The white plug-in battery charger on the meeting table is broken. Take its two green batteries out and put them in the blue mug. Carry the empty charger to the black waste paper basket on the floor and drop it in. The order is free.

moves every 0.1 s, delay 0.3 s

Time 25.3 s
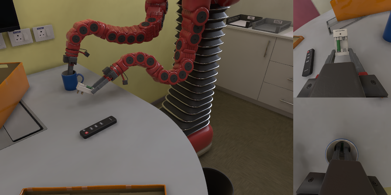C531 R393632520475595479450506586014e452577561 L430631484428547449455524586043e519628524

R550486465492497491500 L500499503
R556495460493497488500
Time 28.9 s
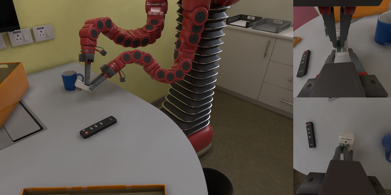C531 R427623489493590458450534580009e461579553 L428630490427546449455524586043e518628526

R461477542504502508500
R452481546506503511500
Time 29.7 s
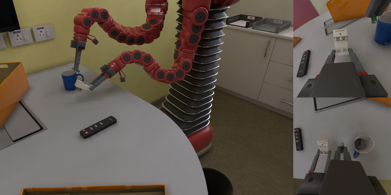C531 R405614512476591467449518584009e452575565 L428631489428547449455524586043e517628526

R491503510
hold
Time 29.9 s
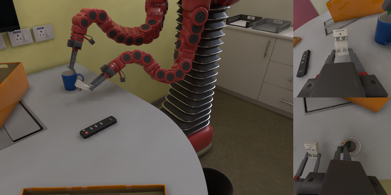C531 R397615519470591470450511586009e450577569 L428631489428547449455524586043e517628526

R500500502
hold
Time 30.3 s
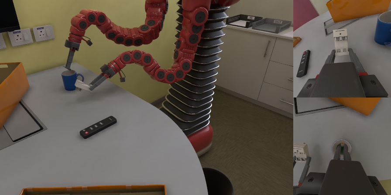C531 R394617522466590473450508587009e450578569 L428631489428547449455524586043e517628526

R503513499502499497500 L509499485500499497500
R502525498504499495500 L518499471501498494500
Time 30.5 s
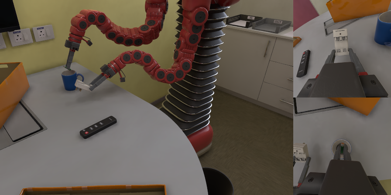C531 R394617522466590473450508587009e450578569 L428631490428547449455524586043e517628526

R501534497506499493500e503501476 L526499459501497491500
R499540497507500491500e504493468 L534500449501496488500
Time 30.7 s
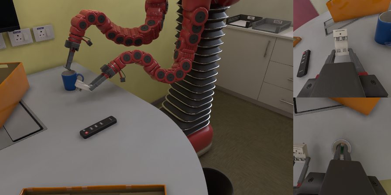C531 R394618522467591473450507586009e449578569 L429631488428548449456525586043e518627525

R499540496507500491500e503486466 L541501444501496487500
R501534497507500493500e499488471 L545499444502496487500
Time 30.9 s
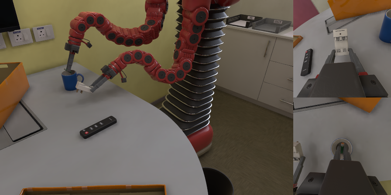C531 R394624522471593476450507586009e449579566 L432631482431551449455526586043e518626521

R501525498505499496510e497493482 L549499446502496487500
R501514500503499498506 L553498449502496487500
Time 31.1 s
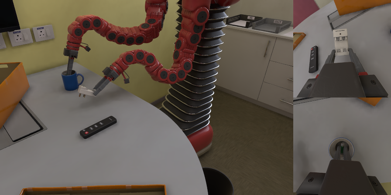C531 R393631521477595480450507587009e450577560 L438631472437557447456529585043e520623515

L556499452502496488500
L559499456502497489500
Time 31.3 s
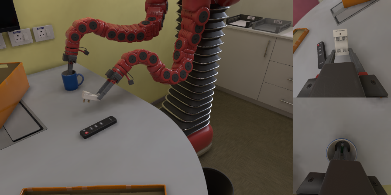C531 R393637520481597483450505587009e450575556 L446631463442562447456531584043e523620509

R501498501 L560498459501497489500
R501494501499501501500 L562498462501497489500e534486470
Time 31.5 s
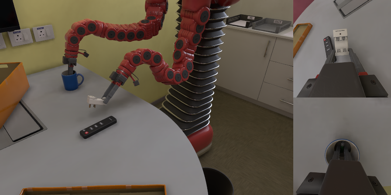C531 R393638520481597484450505586015e449575556 L455632454448567447457534584043e526618503

R502487502498501503500 L563497464501497490500e543481467
R502474503495500505500 L566498467502497490500e552477467
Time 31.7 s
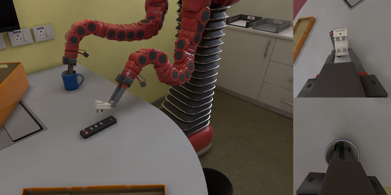C531 R393638520481597484450504586015e449575556 L465632447453570447458535583043e531616498

R502461503493500508506 L568499470502497491500e558474470
R501449502491500510500e509497521 L570498474502498491500e561471476
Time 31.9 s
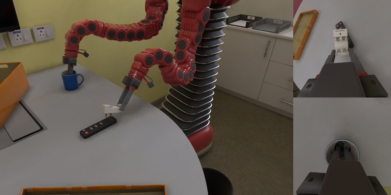C531 R393637520480597484451505587015e450575556 L475631441458573446459538583043e538613493

R499445501492500511538e501497522 L570498476502498491500e562468481
R491451494494500508500e492490507 L571497479502498491500e561465488
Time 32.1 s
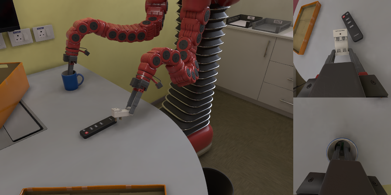C531 R393631521476595480450506587015e452575559 L487631435463576446459539583043e547609488

R483461487496500504531e489476486 L571497481502497491500e554471495
R481474485e490470476 L571498485502497492500e549479499
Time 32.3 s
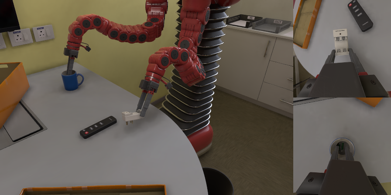C531 R394622521470592475450507586035e453575563 L498631431468578447461540583043e558604484

R484481487500500500500e493472478 L572499487503497492500
R491489494 L573498490503498492500
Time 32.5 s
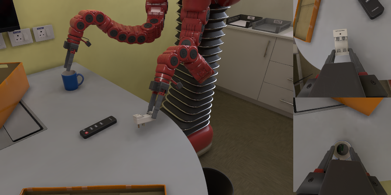C531 R391615519467590473450507586063e452572562 L510631427473580447462541583043e568598483

L574497493502498492500
L574498496502498491500
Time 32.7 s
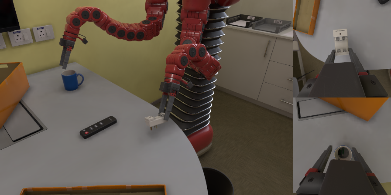C531 R388612516468591473450508586066e450567558 L522631424477582448462542582043e576596483

L574502498502498491500e535500510
L571510501502498492500e532506512
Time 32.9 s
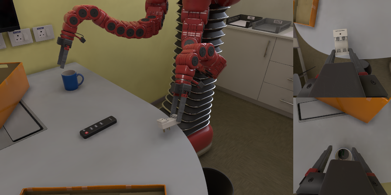C531 R387610515467591473450507586066e450565557 L535631423482584449463542583043e583594484

L567520504502498492500e530512518
L558534509501498493500e524525524
